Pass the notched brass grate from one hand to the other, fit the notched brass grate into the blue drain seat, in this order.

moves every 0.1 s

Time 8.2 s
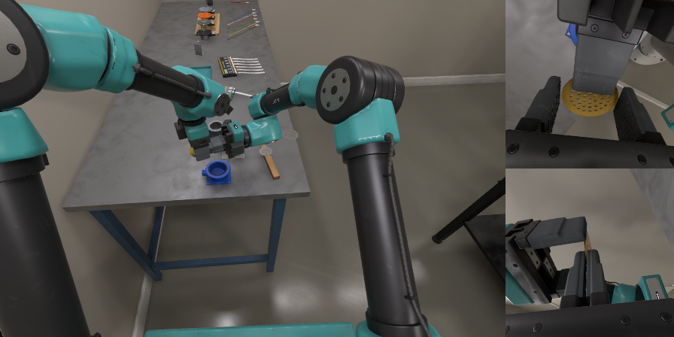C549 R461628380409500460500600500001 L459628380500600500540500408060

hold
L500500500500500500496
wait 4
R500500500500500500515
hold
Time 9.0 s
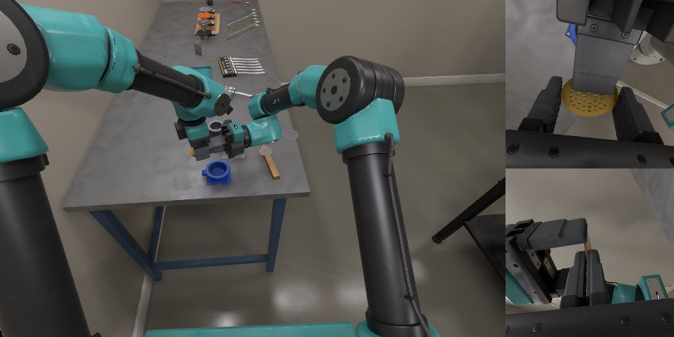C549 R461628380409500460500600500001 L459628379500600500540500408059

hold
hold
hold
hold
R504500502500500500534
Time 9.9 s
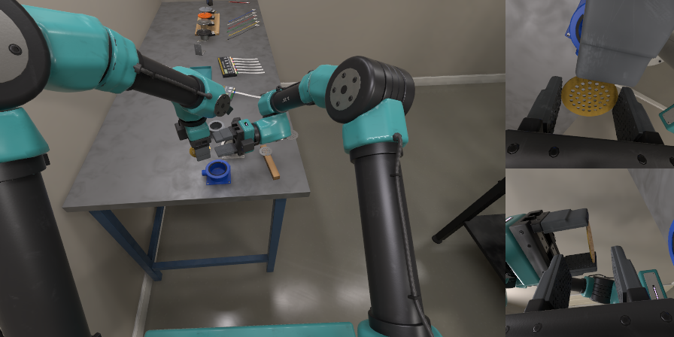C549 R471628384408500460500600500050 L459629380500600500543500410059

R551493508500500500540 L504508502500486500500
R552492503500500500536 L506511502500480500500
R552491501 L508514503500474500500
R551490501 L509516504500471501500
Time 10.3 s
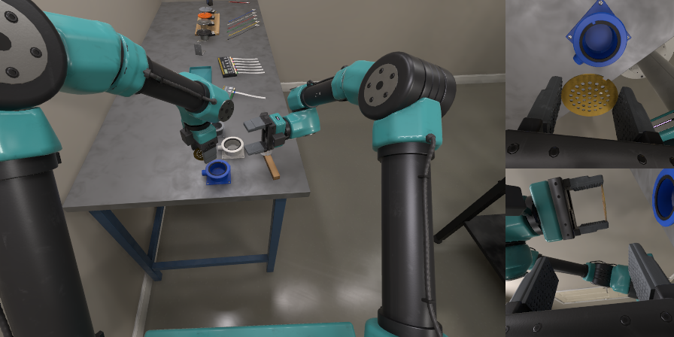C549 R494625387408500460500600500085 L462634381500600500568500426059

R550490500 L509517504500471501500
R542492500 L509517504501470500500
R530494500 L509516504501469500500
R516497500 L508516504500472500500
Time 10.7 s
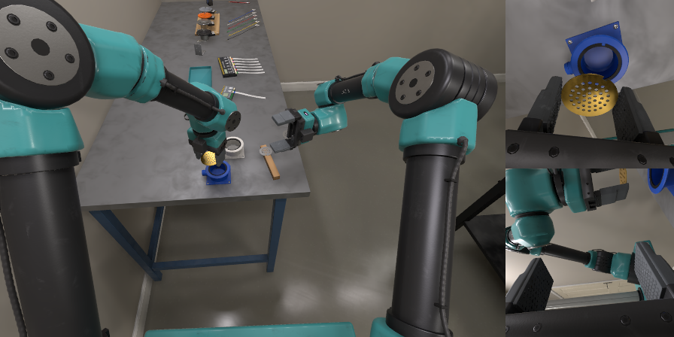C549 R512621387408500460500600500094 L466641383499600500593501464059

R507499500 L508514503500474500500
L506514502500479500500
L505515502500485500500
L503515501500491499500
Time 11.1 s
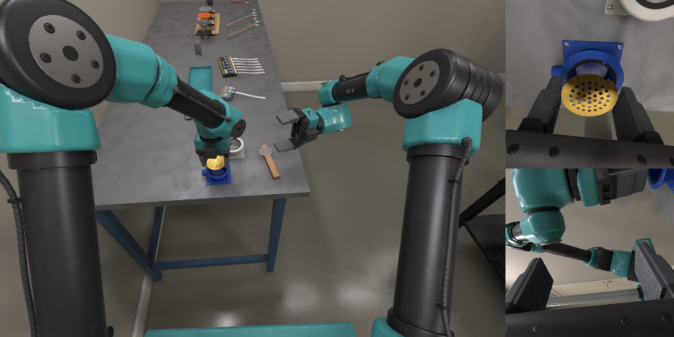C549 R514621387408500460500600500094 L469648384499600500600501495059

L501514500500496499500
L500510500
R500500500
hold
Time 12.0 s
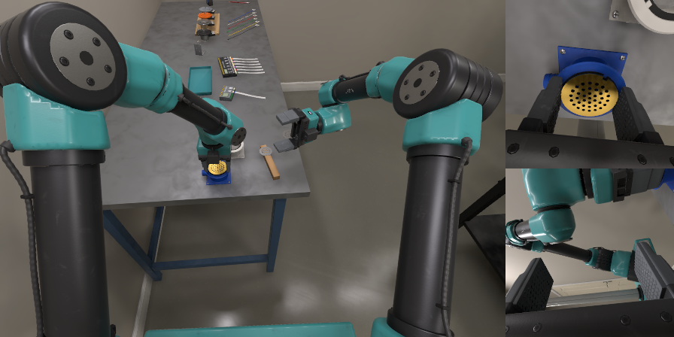C549 R514621387408500460500600500094 L469653384499600500600501500059

hold
L499501500500500500500
hold
hold
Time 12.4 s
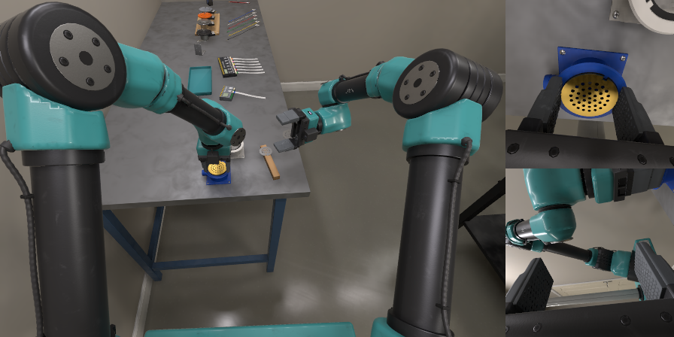C549 R514621387408500460500600500094 L469653384500600500600500499059

L500501500500500500510
L500501500500500500507
hold
hold
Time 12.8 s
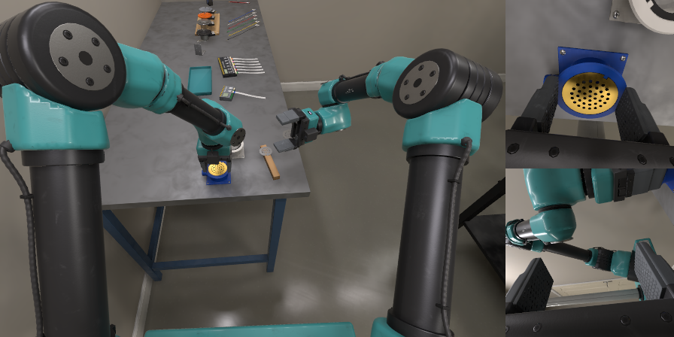C549 R514621387408500460500600500094 L469653384500600500600500499066

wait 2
L500498500
L500496500500500500464
L500496500
L500498500
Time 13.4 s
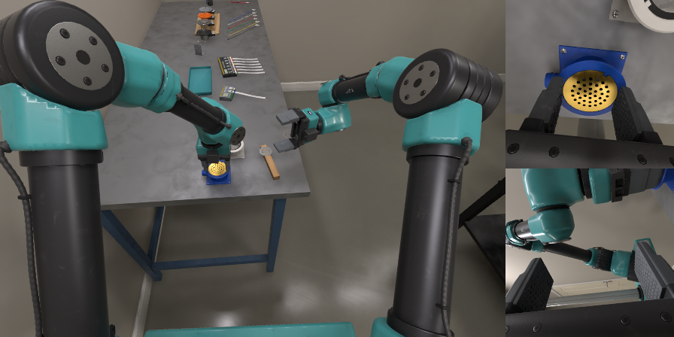C549 R514621387408500460500600500094 L469652384500600500600500499053

hold
L500501500
L500502500
L500503500
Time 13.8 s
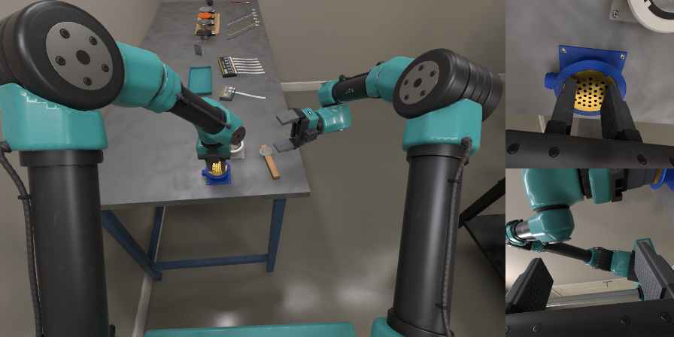C549 R514621387408500460500600500094 L469652384500600500600500499030

L500505500
L500507500
L500505500
hold
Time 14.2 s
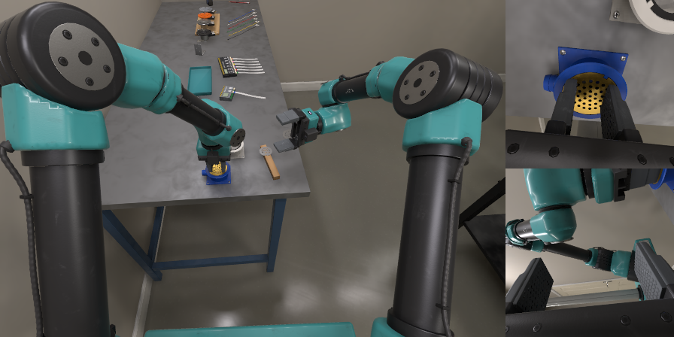C549 R514621387408500460500600500094 L469653384500600501600500499030

hold
L500499500
L500490500499500500540
L500475497500500500540
L500463493500500500540
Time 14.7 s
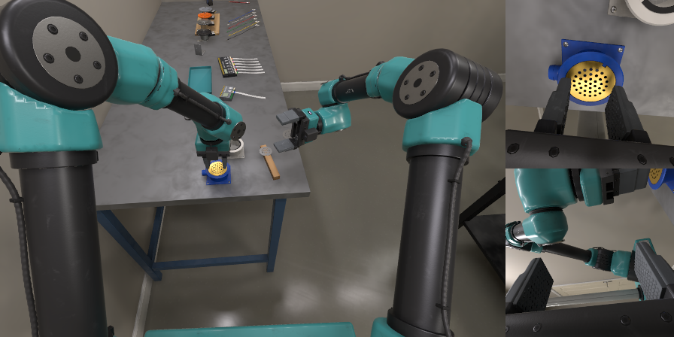C549 R514621387408500460500600500094 L469646383500600500600500499046

L500458491500500500540
L501459491500500500540
L500469492500500500534
L500482495
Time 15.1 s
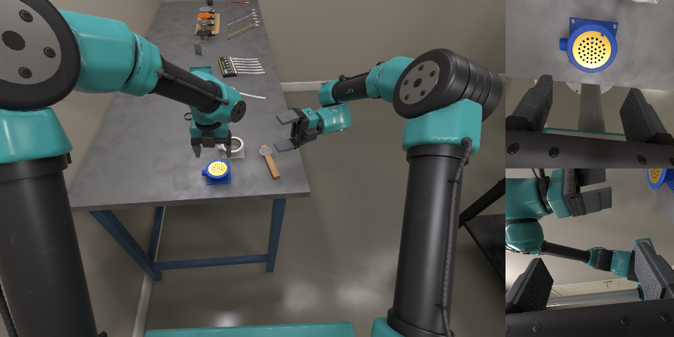C549 R514621387408500460500600500094 L469631379500600501600500499082

L500491498
hold
hold
hold
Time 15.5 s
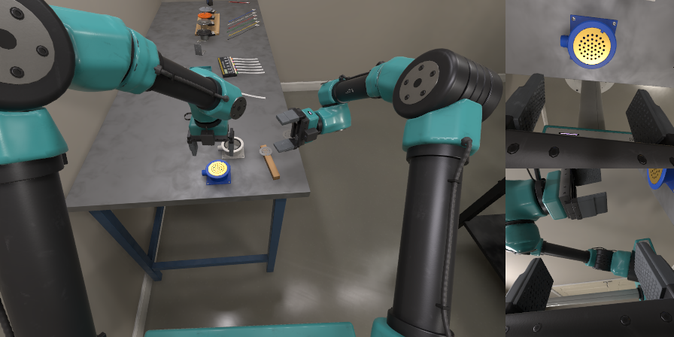C549 R514621387408500460500600500094 L469629379500600500600500499093

hold
hold
hold
hold
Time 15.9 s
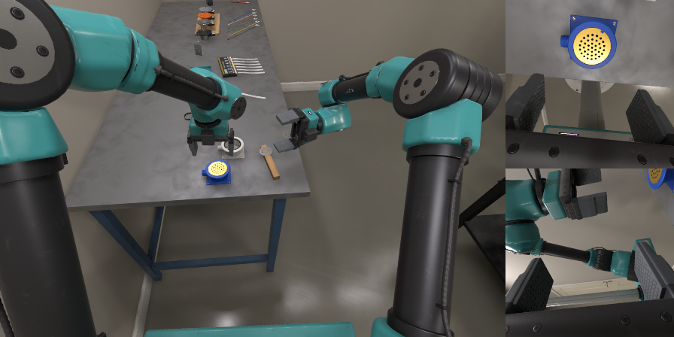C549 R514621387408500460500600500094 L469629379500600500600500499093

hold
hold
hold
hold
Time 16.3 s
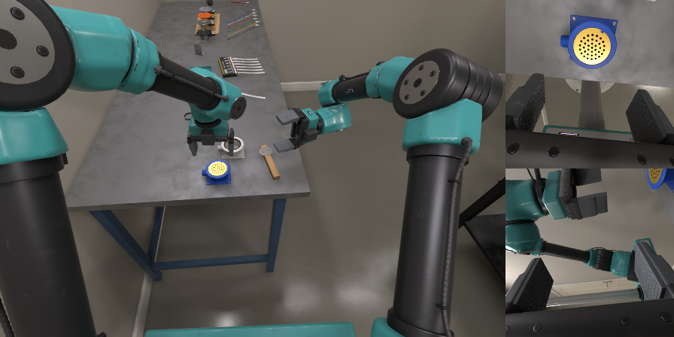C549 R514621387408500460500600500094 L469629379500600500600500499093

done
